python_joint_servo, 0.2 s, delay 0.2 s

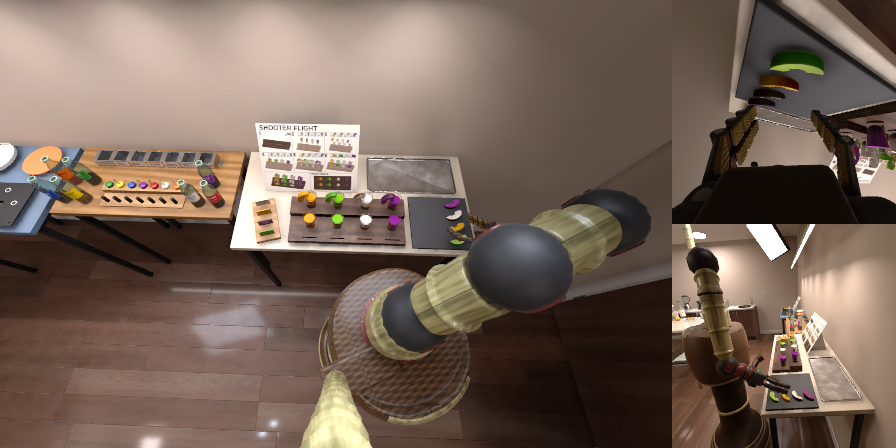R joints 87 24 69 71 84 52 7, 270 -475 85, 78 -4 -62, -8 98 -17, 87. Torso joints 424. Camera 29 161 1035, 41 -16 -90, -37 -93 0
arm.servo_j([1.524, 0.415, 1.212, 1.247, 1.462, 0.906, 0.116])
arm.gripper.move(0.087)
torso.move(0.424)

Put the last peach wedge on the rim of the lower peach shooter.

arm.servo_j([1.531, 0.466, 1.229, 1.211, 1.544, 0.894, 0.123])
